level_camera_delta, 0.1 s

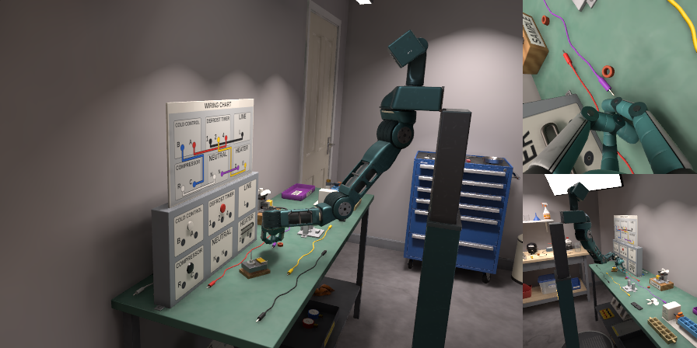R 66 607 1539, 5 82 57, -7 57 -82, 16, tips 0 30 107, -5 -3 146, -12 7 154. Base. Camera 1504, 1 21 98, 100 -3 0

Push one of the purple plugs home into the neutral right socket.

R500500500500500500507i513508504m495503499
